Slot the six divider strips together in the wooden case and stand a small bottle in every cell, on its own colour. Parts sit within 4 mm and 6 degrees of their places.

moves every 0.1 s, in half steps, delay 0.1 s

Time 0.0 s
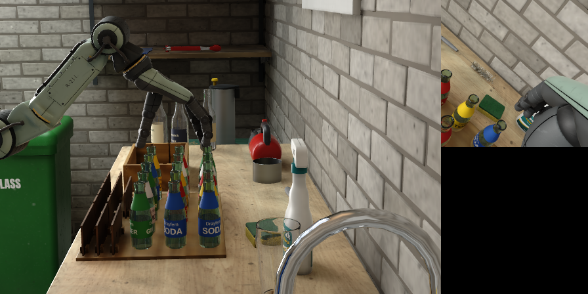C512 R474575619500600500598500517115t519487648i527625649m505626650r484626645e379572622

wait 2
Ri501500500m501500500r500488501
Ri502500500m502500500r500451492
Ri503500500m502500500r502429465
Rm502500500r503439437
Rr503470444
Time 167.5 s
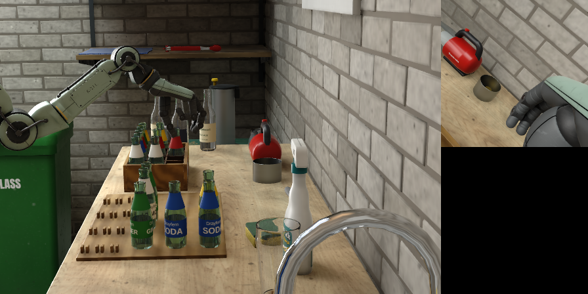C512 R474591729516599504596484524041t520526649i530586650m508586650r486549580e367582686

R521498402500514500500
R523498401500514500500
R523498401499512498500
R521498402499512498500
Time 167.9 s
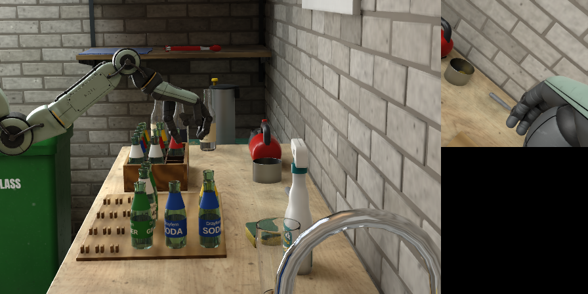C512 R479591706517599503598483514041t520526649i530586650m508586650r486549580e368583678

R521500402499512498500
R523498401499514498500
R523498401499514498500
R523498401500512500500
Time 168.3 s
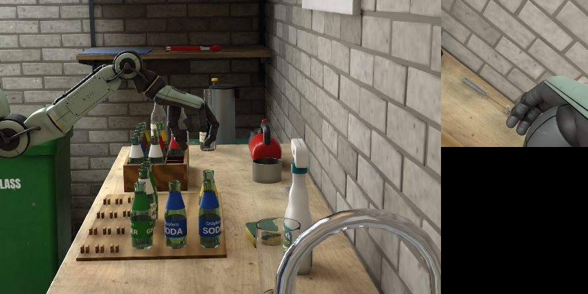C512 R484591684518598501598482505041t520526649i530586650m508586650r486549580e369583671

R522498399500512500500
R521498402499512498500
R519500403497514499500
R520498407499514498500
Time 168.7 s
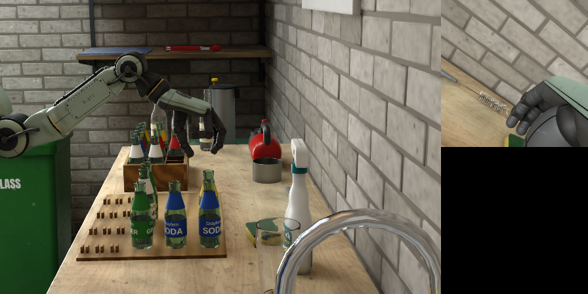C512 R488590664518598500598482497041t520526649i530586650m508586650r486549580e373581663

R515506429499510498500
R510514456499506498500
R504508481
hold
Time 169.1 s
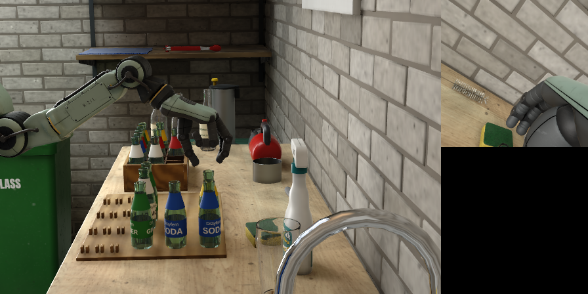C512 R492592645519598498597481488041t520526649i530586650m508586650r486549580e375579657

hold
hold
R501514502t500503500i500499500m500498500
R499528503499500503500t500506500i500495500m500495500
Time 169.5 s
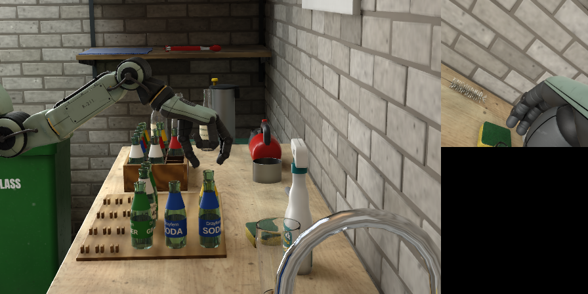C512 R492592645519598498597481488041t520526649i530586650m508586650r486549580e375579657

R498534501
R498534501t500505500i500495500m500495500
R498532501t500505500i500495500m500495500
R498526501t500505500i500495500m500495500
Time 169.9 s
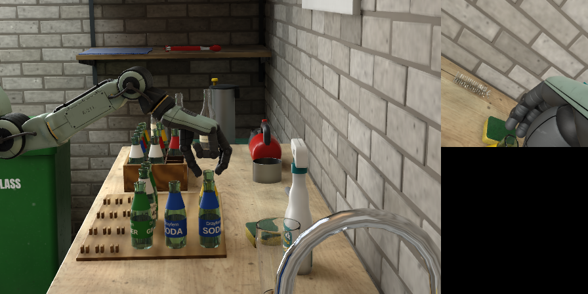C512 R492599645518598498598482488030t520532649i530581650m508581650r486549580e373580658

R500514500t500505500i500495500m500495500
Rt500505500i500495500m500495500
R500500500t499500500i500495500m499500500
Ri500495500m500501500
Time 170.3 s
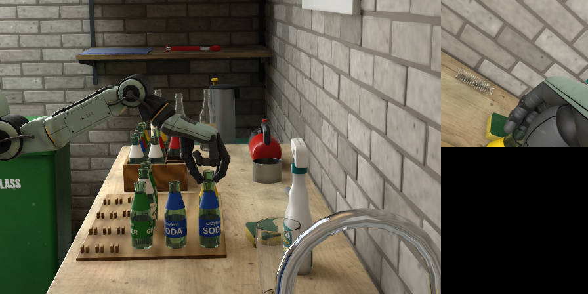C512 R492603645518598498598482488020t520536649i530575650m508576650r486549580e372581658

Rt500506498i500498499m500496498
Rt501515496i499496498m500493497r500500497
Rt502515496r500500496
Rt502515496i499495498m499493498
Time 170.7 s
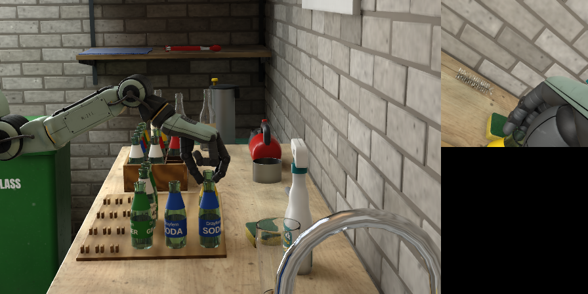C512 R492603645518598498598482488018t519537649i531573650m508576650r486549579e372581658

R500496500t502515496i499494498m500492498r500500497
R498476504i499493498r500500497
R498454515t502516495m500491497r500500497
R492448547500496500500t502518495i499492498r500501497
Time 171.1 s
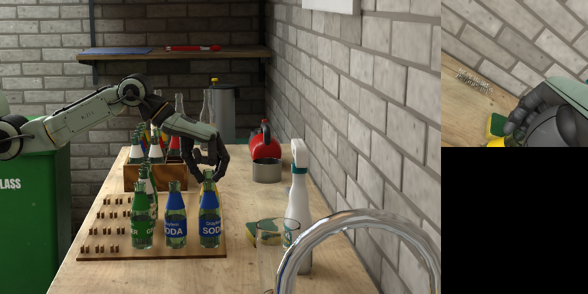C512 R492601645518598498598482488017t520538649i530573650m508576650r486549574e372581658

R486450580498492501500t502519494m499490496r500501497
R484452595499490503500t502521493i499491497m499489495r500501497
R483452598499490503500r500501497
R484454595499490503500r500501497
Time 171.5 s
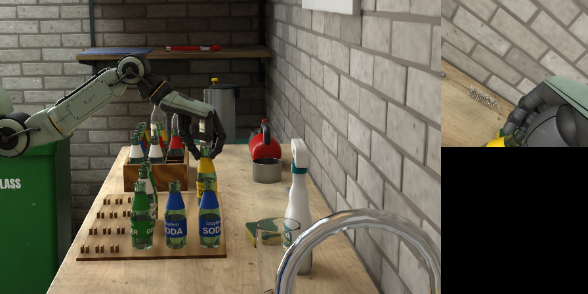C512 R490591658518598498598482492016t520539649i531573650m508576650r486550571e374580663

R486454594499490503500
R486454594499490503500
R484454595499490503500
R482454596499490503500
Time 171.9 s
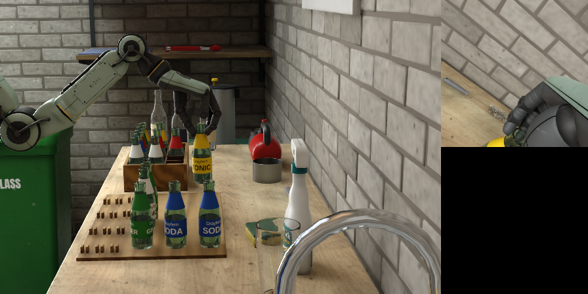C512 R486580682516599498599484500016t520539649i531572650m508575650r486551568e377578672

R484452595499490503500
R483454593500490504500
R484454595500490504500
R485458597499490503500
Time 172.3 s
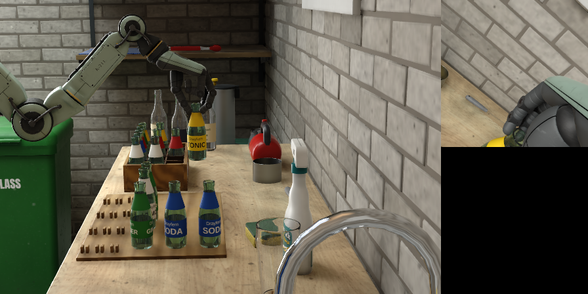C512 R482570703514599498599486508016t520539649i531572649m508575650r486551568e381573681

R483464598499490503500
R483470600499488503500
R483474600499488503500
R481482602501490502500
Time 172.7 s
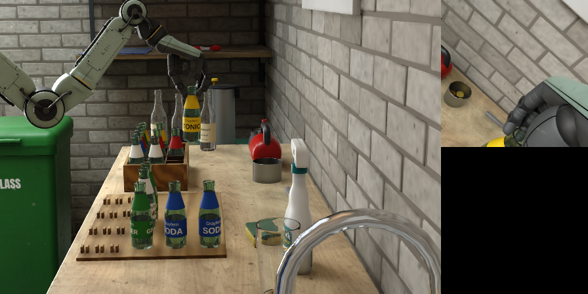C512 R479562725512599499598488516016t520539649i531572649m508575650r486551568e385567693

R482486603501490502500
R482494603499490503500
R483498605498490501500
R483502605500490500500
